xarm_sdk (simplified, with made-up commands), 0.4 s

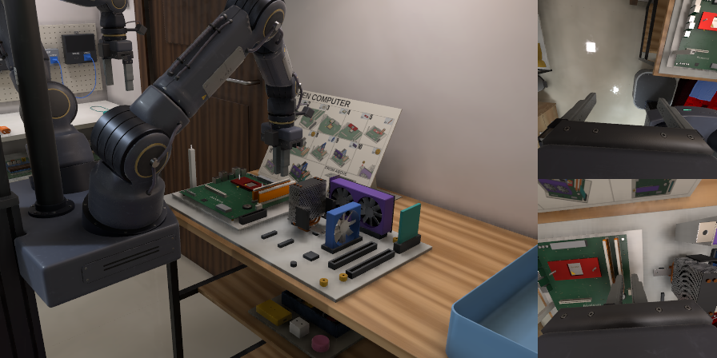R 525 -100 879, 0 0 -100, -2 -100 0, 15. L 315 348 1073, 0 0 -100, 0 -100 0, 110. Base. Camera -345 -1014 1315, 63 70 -34, 74 -67 0
right.set_servo_cartesian([525.1, -100.2, 878.7, -179.9, -0.1, -1.1])
right.set_gripper_position(113)
left.set_servo_cartesian([314.6, 348.1, 1073.0, 180.0, 0.1, 0.0])
left.set_gripper_position(850)
base.move(0.0, 0.0, 0.0)

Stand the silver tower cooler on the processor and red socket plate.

right.set_servo_cartesian([502.0, -183.1, 919.6, -179.9, -0.1, -1.3])
right.set_gripper_position(450)
left.set_servo_cartesian([314.6, 347.5, 1073.1, 180.0, 0.1, 0.0])
base.move(-0.1, 0.2, 0.0)
